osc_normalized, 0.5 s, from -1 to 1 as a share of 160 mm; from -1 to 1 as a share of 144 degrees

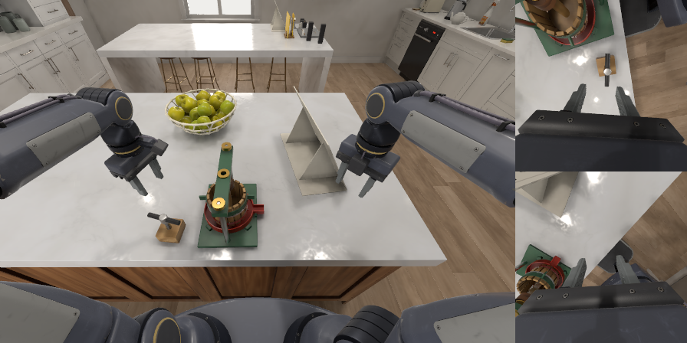R 381 -238 278, 0 0 -100, -72 -70 0, 53. L 405 287 258, 0 0 -100, -93 36 0, 53. Base. Head 0 47. Camera 51 0 683, 68 0 -73, 0 -100 0

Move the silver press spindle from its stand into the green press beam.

[0.002, 0.002, 0.000, 0.000, 0.000, 0.000, 0.03, -0.077, 0.079, -0.564, -0.001, -0.001, 0.025, 0.04, 0.000, 0.000, 0.000, 0.000, 0.000]
